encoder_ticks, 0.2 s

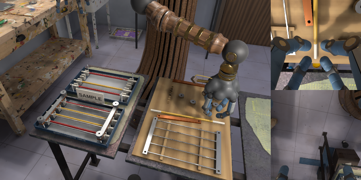R joints 84 65 -101 133 64 -100 -41, 462 -352 237, 0 0 -100, 0 100 0, 195, tips 0 -110 179, 109 0 179, 0 109 179, -109 0 179. L joints 11 61 98 88 -61 -82 -22, 401 757 82, 0 -1 -100, -16 -99 1, 32, tips 0 26 179, 25 0 179, 0 -26 179, -26 0 179. Torso joints 490. Camera 1049 1027 730, -48 -59 -65, -77 63 -1
3008,2784,902,3560,2778,914,1579,195,0,-110,179,109,0,179,0,109,179,-109,0,179,2175,2745,3168,3045,1352,1116,1793,32,0,26,179,25,0,179,0,-26,179,-26,0,179,490

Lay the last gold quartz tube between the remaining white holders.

3008,2784,902,3560,2778,914,1579,195,0,-110,179,109,0,179,0,109,179,-109,0,179,2175,2744,3169,3043,1353,1117,1794,32,0,26,179,26,0,179,0,-25,179,-25,0,179,490
